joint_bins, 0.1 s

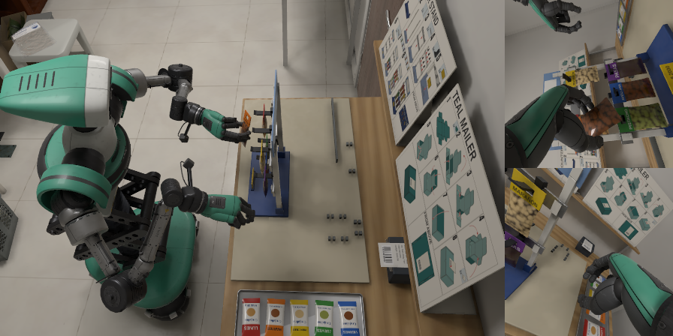R joints 59 50 -14 124 46 -97 35, 545 -256 1033, 26 1 -97, 97 0 26, 30, tips 15 24 125, 23 69 125, 7 69 125, -10 40 66, -21 39 59. L joints 63 42 -51 138 7 -69 -7, 539 61 1029, 90 25 -36, -35 90 -26, 52, tips 15 -7 125, 24 -74 126, 6 -73 125, -10 -43 56, -22 -42 51. Torso joints 167. Base. Camera 685 -817 2079, -9 57 -82, 100 4 -7

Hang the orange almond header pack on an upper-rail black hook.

128 128 128 128 128 128 128 79 128 128 128 128 128 128 128 128 128 128 128 128 128 128 128 130 131 125 129 128 138 120 98 128 128 128 128 128 128 128 128 128 128 128 128 128 128 128 128 128 128 128
